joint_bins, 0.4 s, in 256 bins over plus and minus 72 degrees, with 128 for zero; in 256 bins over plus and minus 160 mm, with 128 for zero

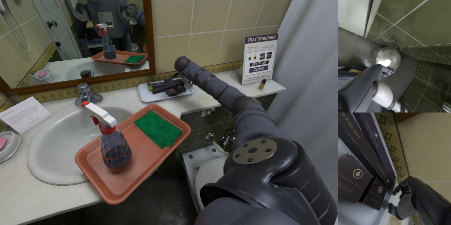R joints 40 60 -25 79 20 -80 14, 552 -648 839, -24 -52 -82, 91 -43 0, 12, tips 16 28 123, 17 66 124, 6 44 70, -10 40 62, -21 39 56. L joints -37 38 -26 92 74 8 89, 260 243 483, 69 -70 -20, -22 -46 86, 96, tips 15 12 123, 21 -106 124, 4 -106 125, -13 -107 122, -28 -104 102. Torso joints 567. Base. Head -44 43. Camera 110 -58 1284, 53 -51 -68, -69 -72 0

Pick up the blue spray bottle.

121 143 144 141 161 127 115 168 128 105 128 128 151 128 128 128 131 128 128 130 128 128 130 128 128 128 128 128 128 128 255 128 128 128 128 128 128 128 128 128 128 128 128 128 128 128 128 128 128 128 128 128
